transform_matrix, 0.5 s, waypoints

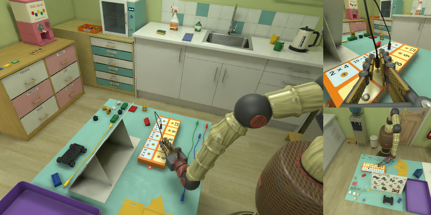R 698 -32 82, 69 -70 -17, -70 -71 7, 12. Base. Camera 486 689 887, 25 -76 -60, -93 -36 6
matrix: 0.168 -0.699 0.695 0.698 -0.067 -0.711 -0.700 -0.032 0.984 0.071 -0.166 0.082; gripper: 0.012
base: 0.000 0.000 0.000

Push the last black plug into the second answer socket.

matrix: 0.149 -0.698 0.700 0.696 -0.126 -0.716 -0.687 -0.034 0.981 0.014 -0.195 0.085; gripper: 0.000
